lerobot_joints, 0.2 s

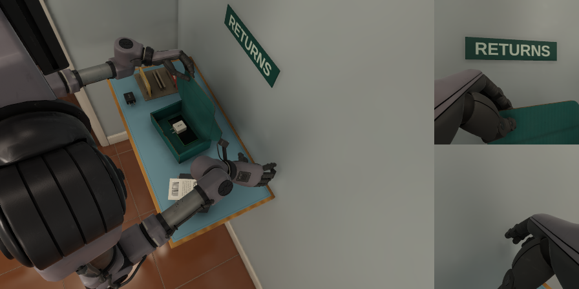R joints -13 1 110 148 39 -87, 504 -217 175, 73 24 -64, 43 -89 15, 96, tips 15 -12 123, 26 105 124, 5 106 125, -16 106 122, -40 102 103. L joints -7 15 90 -81 38 128, 487 157 248, 33 -73 -60, -85 5 -53, 0, tips 15 -40 124, 21 -57 126, 5 -53 124, -11 -50 122, -29 -51 109. Torso joints 668. Base. Camera 86 -358 912, 41 31 -86, 78 -61 14
{"right_j1.pos": -12.5, "right_j2.pos": 1.2, "right_j3.pos": 109.9, "right_j4.pos": 147.6, "right_j5.pos": 39.1, "right_j6.pos": -86.8, "right_grip.pos": 100, "right_thumb_x.pos": 15.0, "right_thumb_y.pos": -12.0, "right_thumb_z.pos": 123.1, "right_index_x.pos": 25.9, "right_index_y.pos": 105.4, "right_index_z.pos": 124.4, "right_middle_x.pos": 5.0, "right_middle_y.pos": 106.3, "right_middle_z.pos": 125.3, "right_ring_x.pos": -16.1, "right_ring_y.pos": 106.2, "right_ring_z.pos": 121.7, "right_little_x.pos": -39.7, "right_little_y.pos": 102.0, "right_little_z.pos": 103.2, "left_j1.pos": -7.0, "left_j2.pos": 15.0, "left_j3.pos": 89.9, "left_j4.pos": -81.0, "left_j5.pos": 37.8, "left_j6.pos": 127.8, "left_grip.pos": 0, "left_thumb_x.pos": 15.4, "left_thumb_y.pos": -39.9, "left_thumb_z.pos": 123.6, "left_index_x.pos": 21.3, "left_index_y.pos": -56.8, "left_index_z.pos": 125.7, "left_middle_x.pos": 5.0, "left_middle_y.pos": -52.5, "left_middle_z.pos": 123.7, "left_ring_x.pos": -11.0, "left_ring_y.pos": -49.6, "left_ring_z.pos": 121.9, "left_little_x.pos": -29.0, "left_little_y.pos": -51.3, "left_little_z.pos": 108.9, "t1.pos": 668.1, "forward.pos": 0.0, "left.pos": 0.0, "turn_left.pos": 0.0}

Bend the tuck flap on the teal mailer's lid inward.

{"right_j1.pos": -12.5, "right_j2.pos": 1.2, "right_j3.pos": 109.9, "right_j4.pos": 147.6, "right_j5.pos": 39.1, "right_j6.pos": -86.8, "right_grip.pos": 100, "right_thumb_x.pos": 15.0, "right_thumb_y.pos": -12.0, "right_thumb_z.pos": 123.1, "right_index_x.pos": 25.9, "right_index_y.pos": 105.4, "right_index_z.pos": 124.4, "right_middle_x.pos": 5.0, "right_middle_y.pos": 106.3, "right_middle_z.pos": 125.3, "right_ring_x.pos": -16.1, "right_ring_y.pos": 106.2, "right_ring_z.pos": 121.8, "right_little_x.pos": -39.7, "right_little_y.pos": 102.0, "right_little_z.pos": 103.2, "left_j1.pos": -7.6, "left_j2.pos": 14.1, "left_j3.pos": 89.4, "left_j4.pos": -76.8, "left_j5.pos": 37.7, "left_j6.pos": 121.7, "left_grip.pos": 0, "left_thumb_x.pos": 16.3, "left_thumb_y.pos": -53.3, "left_thumb_z.pos": 118.6, "left_index_x.pos": 20.3, "left_index_y.pos": -45.3, "left_index_z.pos": 121.2, "left_middle_x.pos": 5.0, "left_middle_y.pos": -50.3, "left_middle_z.pos": 123.0, "left_ring_x.pos": -11.3, "left_ring_y.pos": -50.1, "left_ring_z.pos": 121.9, "left_little_x.pos": -29.1, "left_little_y.pos": -50.7, "left_little_z.pos": 108.9, "t1.pos": 668.2, "forward.pos": 0.0, "left.pos": -0.1, "turn_left.pos": 0.0}
